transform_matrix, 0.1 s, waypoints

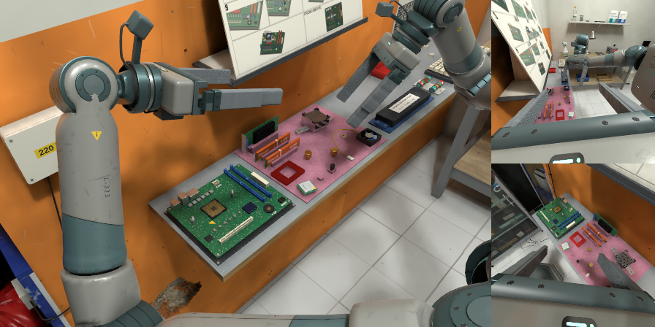R 507 -167 1049, 30 49 -82, 69 -70 -17, 128. L 540 106 1203, -14 -94 -32, -98 9 17, 128. Base. Camera 122 486 1533, 56 -50 -66, -68 -73 -2
right matrix: 0.661 0.688 0.298 0.507 0.511 -0.704 0.493 -0.167 0.549 -0.174 -0.818 1.049; gripper: 0.128
left matrix: 0.132 -0.981 -0.139 0.540 -0.335 0.088 -0.938 0.106 0.933 0.171 -0.317 1.203; gripper: 0.128
base: 0.000 0.000 0.000

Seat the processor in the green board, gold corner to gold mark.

right matrix: 0.667 0.686 0.291 0.508 0.522 -0.709 0.475 -0.148 0.531 -0.165 -0.831 1.036
left matrix: 0.131 -0.982 -0.138 0.540 -0.335 0.088 -0.938 0.106 0.933 0.169 -0.317 1.203
base: 0.000 0.000 -0.001
